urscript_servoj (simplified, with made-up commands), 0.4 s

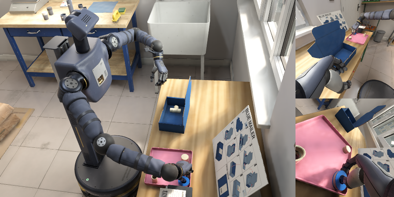R joints 62 37 -56 38 105 -74 -107, 663 -336 802, 27 2 -96, 1 100 3, 9, tips 15 36 123, 24 60 125, 7 60 125, -10 40 60, -21 39 54. L joints 18 72 -20 132 93 -61 24, 364 185 941, -33 -40 -85, -85 52 9, 32, tips 15 -23 124, 21 -70 125, 4 -71 126, -12 -71 122, -27 -73 109. Torso joints 656. Base. Camera 820 -1061 1961, -29 70 -65, 95 31 -9
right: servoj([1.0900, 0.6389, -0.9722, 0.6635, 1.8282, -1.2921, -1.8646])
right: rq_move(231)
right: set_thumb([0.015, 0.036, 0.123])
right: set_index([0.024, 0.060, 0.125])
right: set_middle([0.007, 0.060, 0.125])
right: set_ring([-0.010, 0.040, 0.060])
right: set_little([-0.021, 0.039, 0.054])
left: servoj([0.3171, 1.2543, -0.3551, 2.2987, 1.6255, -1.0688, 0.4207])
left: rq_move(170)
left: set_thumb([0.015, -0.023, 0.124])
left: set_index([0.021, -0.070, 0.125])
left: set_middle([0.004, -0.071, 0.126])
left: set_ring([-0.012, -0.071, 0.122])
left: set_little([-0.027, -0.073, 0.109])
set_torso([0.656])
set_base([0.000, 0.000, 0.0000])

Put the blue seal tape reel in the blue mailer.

right: servoj([1.1071, 0.6694, -1.0296, 0.7125, 1.8746, -1.2753, -1.8367])
right: rq_move(255)
right: set_thumb([0.016, 0.043, 0.121])
right: set_index([0.023, 0.056, 0.124])
right: set_middle([0.006, 0.056, 0.124])
right: set_ring([-0.010, 0.041, 0.057])
right: set_little([-0.021, 0.041, 0.052])
left: servoj([0.3147, 1.2551, -0.3550, 2.2998, 1.6242, -1.0666, 0.4205])
left: set_thumb([0.015, -0.024, 0.124])
left: set_little([-0.027, -0.072, 0.109])
set_base([0.000, 0.000, 0.0003])
